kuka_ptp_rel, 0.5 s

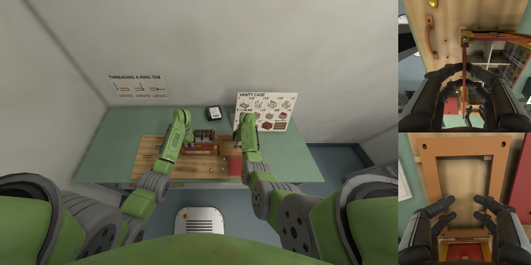R joints 8 24 5 62 144 111 -44, 565 -267 64, 0 0 -100, -100 0 0, 34, tips 19 -25 147, 18 25 147, -18 25 146, -18 -25 146. L joints -15 -4 50 57 143 126 -29, 502 48 155, -2 -14 -99, 100 -1 -1, 0, tips 18 6 146, 18 -8 146, -18 -8 146, -18 7 146. Torso joints 846. Base. Head 0 56. Camera 105 -1 880, 56 0 -83, 0 -100 0

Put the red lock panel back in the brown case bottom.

R: PTP_REL {A1 0.01, A2 -0.05, A3 0.02, A4 0.06, A5 -0.01, A6 0.03, A7 -0.02}
R: GRIP(33.6)
L: PTP_REL {A1 -0.07, A2 2.04, A3 -6.54, A4 -1.06, A5 4.81, A6 -8.51, A7 4.22}
